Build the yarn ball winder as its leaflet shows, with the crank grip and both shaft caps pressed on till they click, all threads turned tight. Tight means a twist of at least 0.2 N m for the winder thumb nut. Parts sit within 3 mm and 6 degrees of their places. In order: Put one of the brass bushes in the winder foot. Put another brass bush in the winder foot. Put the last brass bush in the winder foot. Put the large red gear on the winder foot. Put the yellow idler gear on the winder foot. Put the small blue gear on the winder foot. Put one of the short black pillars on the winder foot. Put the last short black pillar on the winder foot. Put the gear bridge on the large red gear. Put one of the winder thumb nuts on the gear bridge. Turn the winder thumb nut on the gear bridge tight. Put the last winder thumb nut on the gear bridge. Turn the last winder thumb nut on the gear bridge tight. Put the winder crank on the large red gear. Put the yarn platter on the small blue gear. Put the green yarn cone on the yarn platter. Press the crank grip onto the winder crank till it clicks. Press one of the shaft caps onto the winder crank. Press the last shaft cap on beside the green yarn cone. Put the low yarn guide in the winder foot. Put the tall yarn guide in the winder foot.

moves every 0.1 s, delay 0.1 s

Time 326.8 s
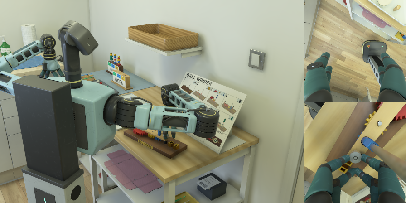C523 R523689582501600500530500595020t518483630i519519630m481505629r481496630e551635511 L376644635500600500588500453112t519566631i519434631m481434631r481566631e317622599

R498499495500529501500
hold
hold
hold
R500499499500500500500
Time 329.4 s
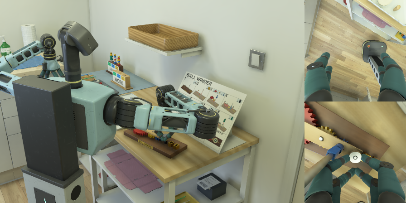C523 R518689579500600499596500473019t518482630i519518630m481505629r481496630e551636511 L376645635500600500588500453112t519566631i519434631m481434631r481566631e317623599

hold
R501499499501498500500t501525488i500462476m500466473r500534473
R502499499501492500500t500509497i500485495m500487493r500513493
R505499499500474500500t500499500i500501500m500501500r500499500
R508499499500455500500t500497500i500503500m500503500r500497500
R510499500500439500500t500496500i500505500m500505500r500495500
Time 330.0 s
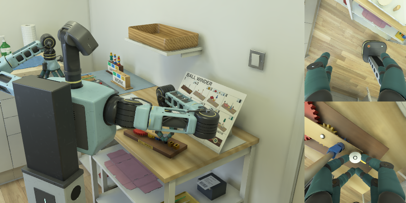C523 R518689579500600499599500486024t518480630i519520631m481507630r481494630e551636511 L376644635500600500588500453112t519566631i519434631m481434631r481566631e317623599

R511500501500431500500t500494500i500507500m500514500r500486500
R511500503500428500500t501494501i500505501m500514501r500486501
R510500505500426500500t501498501i500500501
R508499507500425499500t500503500i500497500r500494500e500498506
R506499509500425499500m500503500r500497500e500498509
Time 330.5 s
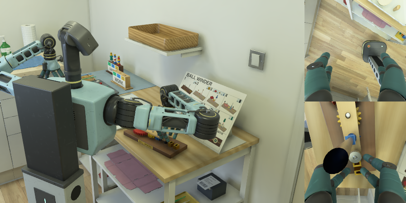C523 R523689580500600500566500575034t519475631i519525631m481521631r481479631e551636510 L376644635500600500588500453112t519566631i519434631m481434631r481566631e317623599

R504499510500425499500t500502500e500498511
R502500510500429499500
R501500507500447500500
R500500504500468500500
hold
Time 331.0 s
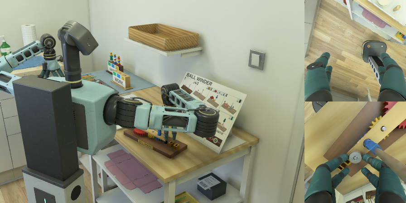C523 R524689584500600500494500600030t519477631i519523631m481523631r481478631e551635513 L376645635500600500588500453112t519566631i519434631m481434631r481566631e317622599

hold
hold
hold
Rt500505500i500495500m500496500r500504500
hold
Rt500505500m500496500r500504500
